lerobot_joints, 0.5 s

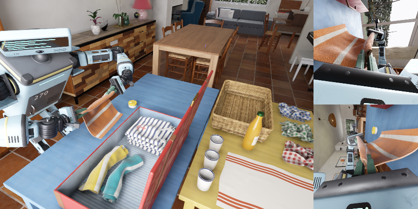R joints 130 57 -106 111 -3 37 -23, 490 -86 155, -1 98 -18, 31 -17 -94, 9. L joints 127 61 -102 110 -7 40 -21, 490 114 156, 0 -98 -18, -32 -17 93, 10. Torso joints 288. Base. Camera 1163 -676 740, -35 77 -54, 90 43 4
{"right_j1.pos": 130.4, "right_j2.pos": 56.6, "right_j3.pos": -106.2, "right_j4.pos": 110.5, "right_j5.pos": -3.0, "right_j6.pos": 36.6, "right_j7.pos": -23.2, "right_grip.pos": 8, "left_j1.pos": 127.5, "left_j2.pos": 60.9, "left_j3.pos": -102.3, "left_j4.pos": 110.3, "left_j5.pos": -7.2, "left_j6.pos": 40.2, "left_j7.pos": -21.1, "left_grip.pos": 9, "t1.pos": 288.0, "forward.pos": 0.0, "left.pos": 0.0, "turn_left.pos": 0.0}

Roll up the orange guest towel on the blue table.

{"right_j1.pos": 138.6, "right_j2.pos": 54.5, "right_j3.pos": -114.2, "right_j4.pos": 108.3, "right_j5.pos": 9.3, "right_j6.pos": 38.8, "right_j7.pos": 4.2, "right_grip.pos": 4, "left_j1.pos": 134.8, "left_j2.pos": 59.1, "left_j3.pos": -108.7, "left_j4.pos": 107.8, "left_j5.pos": 1.6, "left_j6.pos": 42.0, "left_j7.pos": 9.4, "left_grip.pos": 5, "t1.pos": 285.3, "forward.pos": -0.1, "left.pos": -0.1, "turn_left.pos": 0.0}
